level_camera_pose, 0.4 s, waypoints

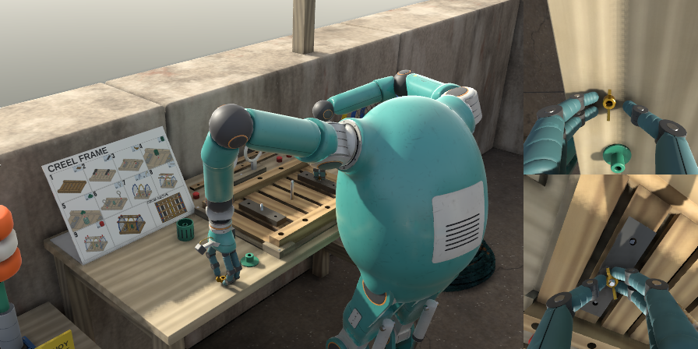R 201 900 1827, 0 100 0, -21 0 -98, 7, tips 0 -14 145, 12 9 146, -12 12 146. L -109 942 1297, 1 100 -1, -67 1 74, 34, tips 0 26 145, 12 -25 146, -12 -25 147. Base. Camera 955, 0 44 90, 100 0 0
R550725707500600500479500402007t500500500i500500500m500500500 L473735574501600499433501574034t500500500i500500500m500500500 B500500500

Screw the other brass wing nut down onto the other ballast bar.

R551725706500600500422500438000t500514494i500489495m500488495 L473737574500600499433501574021t500495500i500508500m500507500
